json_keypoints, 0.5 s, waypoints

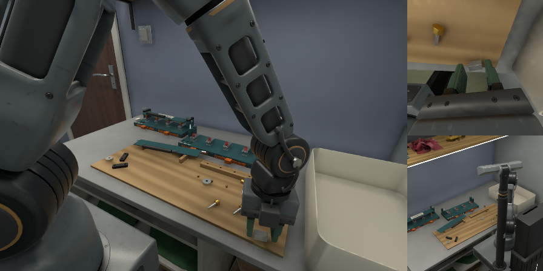R 309 -275 44, 0 0 -100, 24 -97 0, 38. Base. Camera 11 -287 377, 81 42 -41, 46 -89 1
{"arm": {"points": [309.1, -274.8, 164.2, 301.8, -246.6, 44.2, 315.7, -303.1, 44.2]}, "base": [0.0, 0.0, 0.000]}

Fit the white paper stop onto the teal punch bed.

{"arm": {"points": [308.9, -274.7, 150.2, 303.8, -254.9, 30.2, 313.7, -294.8, 30.2]}}
